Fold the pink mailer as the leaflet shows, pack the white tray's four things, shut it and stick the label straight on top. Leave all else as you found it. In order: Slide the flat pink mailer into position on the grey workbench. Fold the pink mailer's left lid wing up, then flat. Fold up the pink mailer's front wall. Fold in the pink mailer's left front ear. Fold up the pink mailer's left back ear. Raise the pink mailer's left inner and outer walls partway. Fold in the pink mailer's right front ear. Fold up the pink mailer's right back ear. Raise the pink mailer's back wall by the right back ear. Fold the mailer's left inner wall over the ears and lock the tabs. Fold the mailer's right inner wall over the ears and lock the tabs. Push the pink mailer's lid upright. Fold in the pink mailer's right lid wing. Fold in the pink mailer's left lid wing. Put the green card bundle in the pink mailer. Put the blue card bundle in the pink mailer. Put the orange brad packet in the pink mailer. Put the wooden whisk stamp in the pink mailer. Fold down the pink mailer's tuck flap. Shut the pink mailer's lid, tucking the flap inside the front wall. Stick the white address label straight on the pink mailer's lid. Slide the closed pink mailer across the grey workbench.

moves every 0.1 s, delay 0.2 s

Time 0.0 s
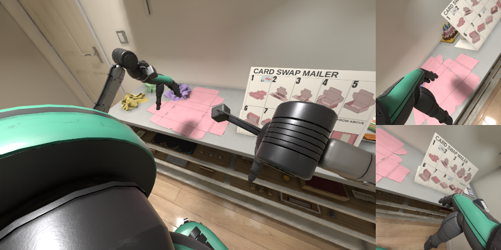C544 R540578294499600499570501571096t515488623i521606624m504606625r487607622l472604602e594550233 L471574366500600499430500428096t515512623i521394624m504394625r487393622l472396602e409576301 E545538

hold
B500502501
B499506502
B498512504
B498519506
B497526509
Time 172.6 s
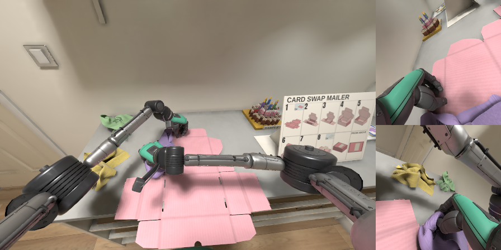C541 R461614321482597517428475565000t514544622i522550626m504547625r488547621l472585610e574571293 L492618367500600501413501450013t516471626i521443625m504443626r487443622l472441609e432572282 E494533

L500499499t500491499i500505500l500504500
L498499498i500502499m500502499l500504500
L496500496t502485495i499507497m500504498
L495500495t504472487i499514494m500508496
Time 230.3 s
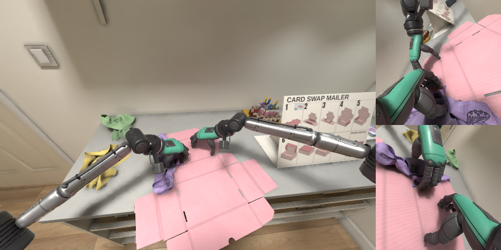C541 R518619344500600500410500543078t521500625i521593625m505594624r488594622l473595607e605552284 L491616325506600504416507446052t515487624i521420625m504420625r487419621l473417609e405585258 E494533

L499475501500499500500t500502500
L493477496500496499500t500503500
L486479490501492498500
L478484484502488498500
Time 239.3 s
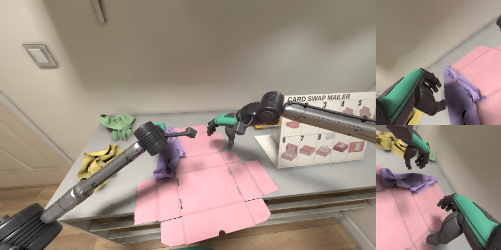C541 R531592334500600499433501574078t515500625i521593626m504594626r488594622l473595607e618540269 L475597338496598520520520404028t515476624i521430625m504437625r487437622l472409609e415587262 E494533

L494513535507500501500t500496500i500504500m500505500r500505500
L494514534507500501500t500496500i500504500m500505500r500505500e500497504
L495512529506500501500t500496500i500504500m500505500r500505500
L496509522505500501500t499496500i500504500m500505500r500505500l501500500
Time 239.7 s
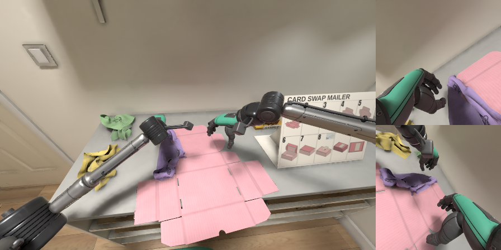C541 R531592334500600499433501574078t515500625i521593626m504594626r488594622l473595607e618540269 L473601354494596529520529406017t516471624i521435625m504443625r487444622l472409609e417586264 E494533

L498505511t499496500i500504500m500505500r500504500
L499502503t500496500i500504500
Lt500496500i500504500
Lt500496500i500504500
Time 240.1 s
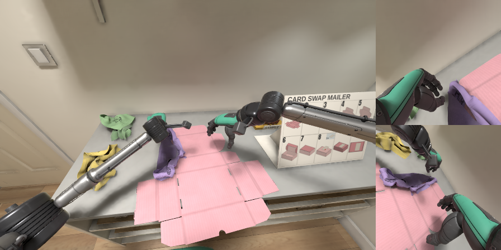C541 R531592334500600499433501574078t515500625i521593626m504594626r488594622l473595607e618540269 L472603360493594533520533408007t515466624i521440625m504449626r487449622l472409609e417585265 E494533

Lt500496500i500505500
Lt500496500i500505500
L500500499t500496500i500505500
L499499498t500496500i500504500
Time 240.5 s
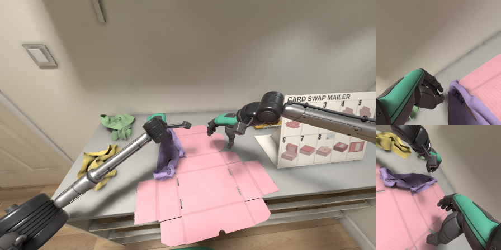C541 R531592334500600499433501574078t515500625i521593626m504594626r488594622l473595607e618540269 L472604360493594533520534408000t515461624i521446625m504450625r487449622l472409609e417586265 E494533

Lt500495498i500503499m500501499
L500499499t501487495i500507497m500503498
Lt502481492i499511496m500505498l500501500
Lt502481492i499511496m500505498
